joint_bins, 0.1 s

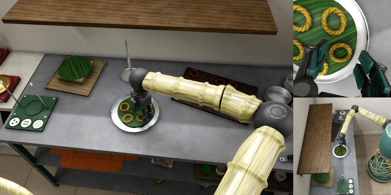R joints 103 35 75 106 -81 -79 111, 716 -62 66, 0 1 -100, -68 -73 -1, 62. Torso joints 516. Base. Camera 106 -189 958, 61 10 -78, 12 -99 -4

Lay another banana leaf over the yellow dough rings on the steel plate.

129 126 130 125 130 128 126 141 128 128 128 128
